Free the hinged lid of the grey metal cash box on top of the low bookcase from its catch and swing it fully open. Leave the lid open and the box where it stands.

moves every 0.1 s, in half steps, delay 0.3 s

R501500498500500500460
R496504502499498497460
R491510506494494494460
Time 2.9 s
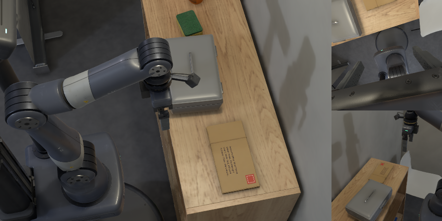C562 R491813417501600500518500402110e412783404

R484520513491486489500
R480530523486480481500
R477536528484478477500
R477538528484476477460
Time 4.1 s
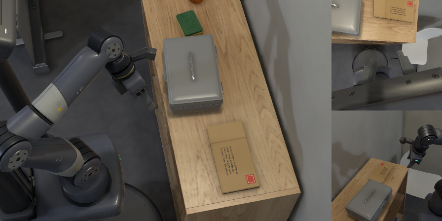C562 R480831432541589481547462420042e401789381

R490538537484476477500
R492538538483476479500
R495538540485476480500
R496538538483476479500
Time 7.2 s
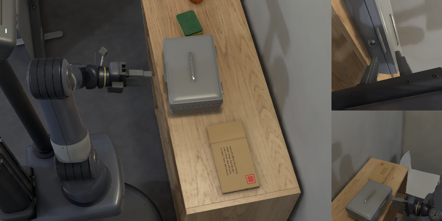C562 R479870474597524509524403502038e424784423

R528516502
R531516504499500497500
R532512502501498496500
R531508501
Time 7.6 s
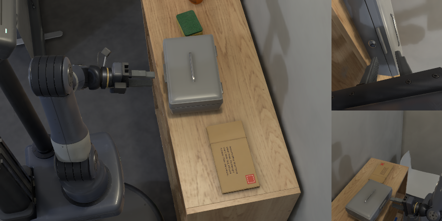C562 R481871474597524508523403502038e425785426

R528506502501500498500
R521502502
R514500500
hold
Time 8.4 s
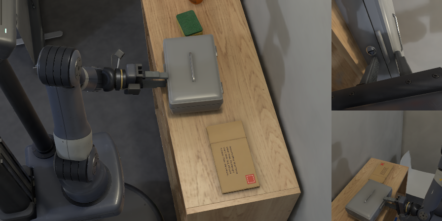C562 R491875476597521509521402502038e429787434

R504470498502500494500
R503490499501500496500
hold
hold
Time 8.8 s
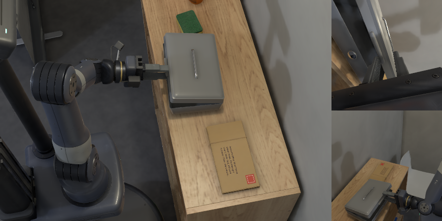C562 R492862476598520509520402502028e427783420

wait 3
R503488499499500497500
R508472498502500494500
R516458498501500491500
R522448500501500491500
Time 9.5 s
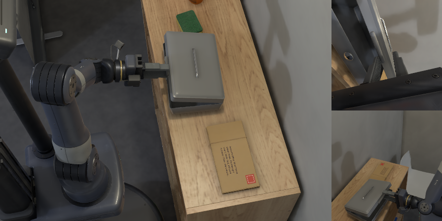C562 R493861476598518509518402502028e427783419

R528446502502500489500
R533444501502500487500
R535448502502500487500
R538454501502500487500
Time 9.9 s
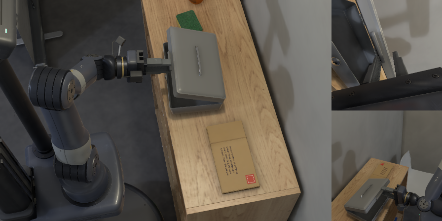C562 R496853476599513509513401501028e426783415

R539460502502500487500
R539466502501500488500
R538474501499500490500
R536482500501500491500
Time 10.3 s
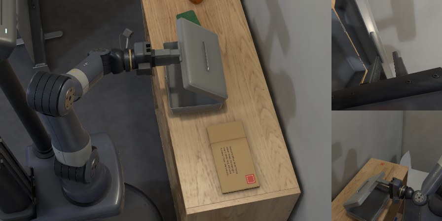C562 R503842477600503509503400500028e426783412

R538492501503500492500
R537498503502500494500
R537502503
R533502501
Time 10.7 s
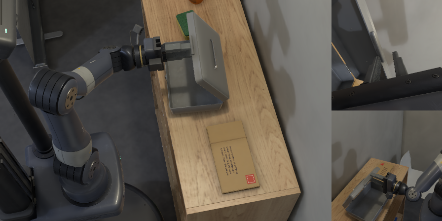C562 R512836478599495509495400500028e428783413

R524504500
R514502500500500500482
R510498499
R511496498
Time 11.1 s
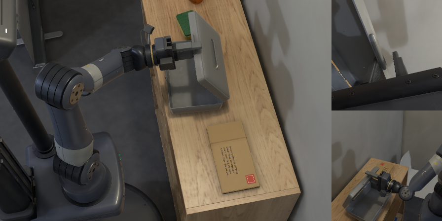C562 R519836479599493509493400499028e431783418

R516494498
R520492499501500503497
R526492501499500504500
R532492500500500507500
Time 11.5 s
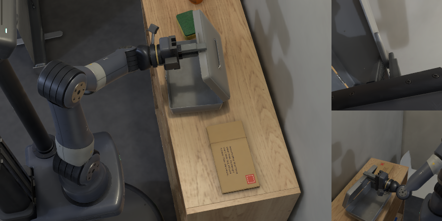C562 R522836479599493509493400500012e432784419

R538492501499500512500
R545494501499500516500
R549498502498500521500
R549502502497500522500
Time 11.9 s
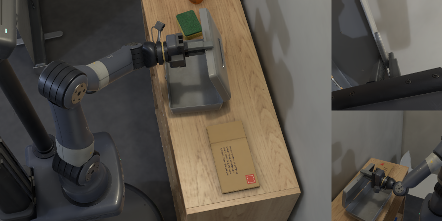C562 R528835479600497509497400500012e433784418

R547504502498500521500
R544506503499500519500
R535506502499500516500
R531506501499500512500
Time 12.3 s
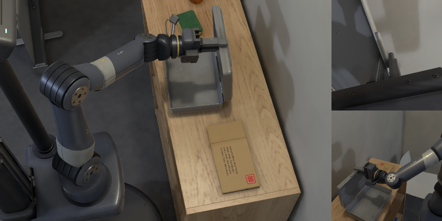C562 R538834480599512509512401501012e434784418

R523504501499500509500
R517504500500500507517
R510500499
R506500499
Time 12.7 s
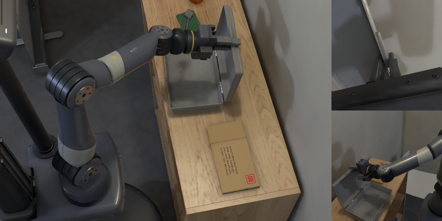C562 R546836481596526509526403503013e437784420

hold
R499498497500500500500
hold
hold
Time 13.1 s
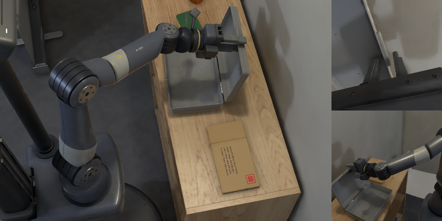C562 R549836481595529509529404503030e439785421

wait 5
R498500496
hold
hold
hold
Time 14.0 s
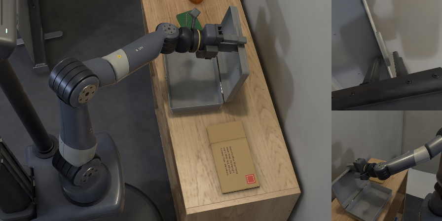C562 R549836481595529509529404503030e439785421

R488496497500500500540
R473490497500500500540
R451484494500500500540
R433478491500500500538
R419470489
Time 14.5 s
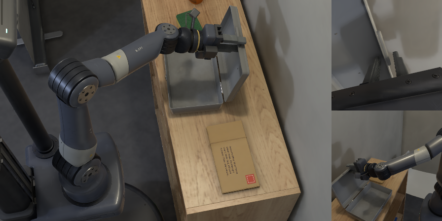C562 R548836481595529509529404503033e438784420

R410464487
R409462489
R414462488
R436470491
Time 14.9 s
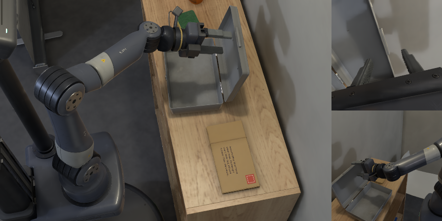C562 R534832480595529509529404503069e429783412

R458478494
R481488497
hold
hold
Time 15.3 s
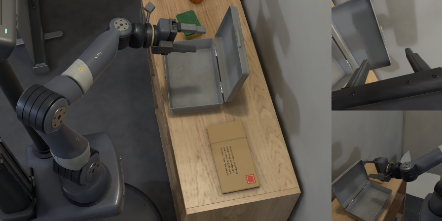C562 R516824478595529509529404503080e422783401

hold
hold
hold
hold
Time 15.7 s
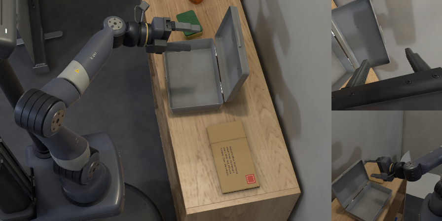C562 R514822478595529509529404503080e421783399

hold
hold
hold
hold
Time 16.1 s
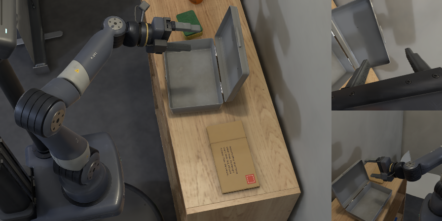C562 R514822478595529509529404503080e421783399

hold
hold
hold
hold
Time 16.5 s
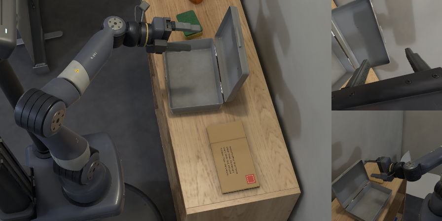C562 R514822478595529509529404503080e421783399

done
